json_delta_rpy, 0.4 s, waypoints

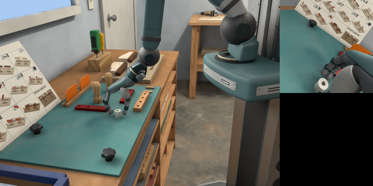R 488 -85 832, 8 15 -98, 88 -47 0, 38, tips 15 21 124, 24 74 125, 7 74 125. Base. Camera 612 814 1284, -21 -90 -39, -97 24 -3

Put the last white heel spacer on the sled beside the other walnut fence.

{"arm": {"position": {"x": 0.5, "y": 0.0, "z": -2.5}, "rotation": {"roll": -0.2, "pitch": -0.1, "yaw": -0.1}, "grip": 0.34, "thumb": {"thumb_x": 0.0, "thumb_y": 5.0, "thumb_z": 0.0}, "index": {"index_x": 0.0, "index_y": -5.0, "index_z": 0.0}, "middle": {"middle_x": 0.0, "middle_y": -5.0, "middle_z": 0.0}}}
